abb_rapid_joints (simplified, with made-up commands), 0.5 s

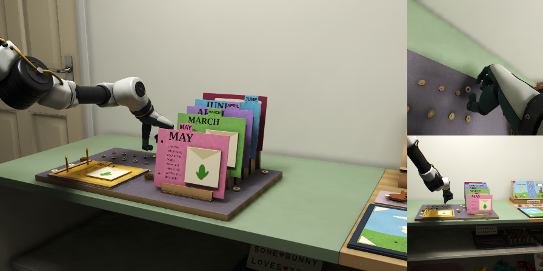R joints 14 34 65 20 -47 22, 476 -551 45, 0 0 -100, 87 -50 0, 16, tips 18 25 107, 17 68 107, 6 43 74, -10 40 66, -21 39 60. Torso joints 432. Base. Camera -805 -974 400, 95 20 -23, 21 -98 -1
MoveAbsJ [13.8,33.5,64.7,19.7,-47.0,21.9], v10, fine, tool0;
g_MoveTo 15.7;
Set_thumb [17.6,25.0,106.6];
Set_index [17.3,68.0,107.4];
Set_middle [6.2,43.3,74.5];
Set_ring [-9.9,40.3,66.5];
Set_little [-21.3,39.3,59.7];
Set_torso [432.3];
Set_base [0.0,0.0,0.0];

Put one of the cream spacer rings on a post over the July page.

MoveAbsJ [15.4,32.0,60.8,18.8,-44.7,20.6], v40, fine, tool0;
g_MoveTo 15.8;
Set_thumb [17.7,24.9,106.6];
Set_index [17.3,68.1,107.4];
Set_middle [6.4,43.4,74.9];
Set_ring [-10.8,40.3,66.3];
Set_little [-21.4,39.2,59.1];
Set_base [0.0,-0.1,0.0];
